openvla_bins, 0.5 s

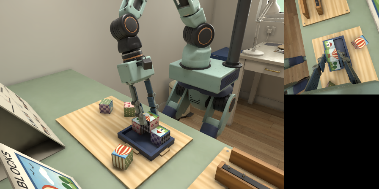R 20 67 641, 26 94 22, -71 33 -62, 44. Base. Camera 453, -2 -89 -46

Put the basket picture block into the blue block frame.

129 137 133 128 128 128 59 128 128 128
